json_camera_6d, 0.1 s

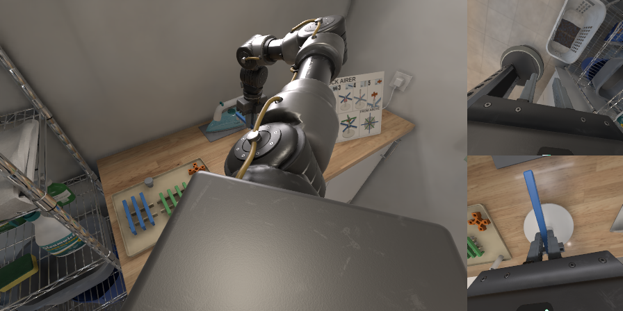R 68 -129 876, 0 70 72, 83 -40 39, 11. L -361 543 310, 0 70 72, -70 -51 50, 32. Head -74 46. Camera 1625, 0 -70 -72
{"right": {"position": [0.068, -0.129, 0.876], "rotation": [-0.553, -0.598, 0.580, 0.833, -0.396, 0.386], "gripper": 0.011}, "left": {"position": [-0.361, 0.543, 0.310], "rotation": [-0.718, 0.500, -0.485, -0.696, -0.514, 0.502], "gripper": 0.032}, "head": [-1.291, 0.801]}

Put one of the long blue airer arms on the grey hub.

{"right": {"position": [0.068, -0.125, 0.880], "rotation": [-0.552, -0.599, 0.580, 0.834, -0.396, 0.385], "gripper": 0.000}, "left": {"position": [-0.361, 0.543, 0.310], "rotation": [-0.718, 0.500, -0.485, -0.697, -0.513, 0.501], "gripper": 0.032}, "head": [-1.290, 0.801]}
